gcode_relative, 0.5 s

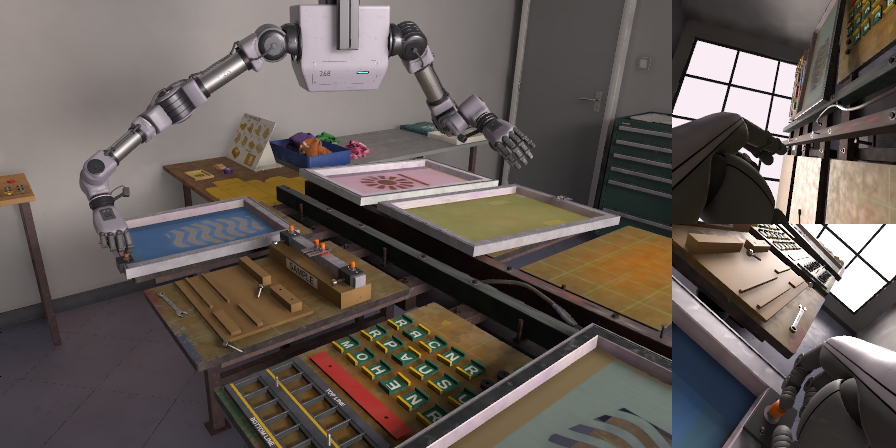R 259 -702 50, 1 0 -100, 91 42 2, 5, tips 15 31 108, 22 59 106, 5 43 74, -11 40 66, -27 37 59. L 428 411 281, 42 53 -74, -90 36 -26, 96, tips 15 12 123, 26 -105 124, 5 -106 125, -16 -106 122, -40 -102 103. Base. Camera 1718 -449 668, -90 23 -36, 25 97 0

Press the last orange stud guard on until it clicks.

T1 G91 G1 X0.4 Y-0.5 Z2.3 A0.0 B0.0 C0.0 S10.9
T1 M100 (index) 0.9 6.1 2.5
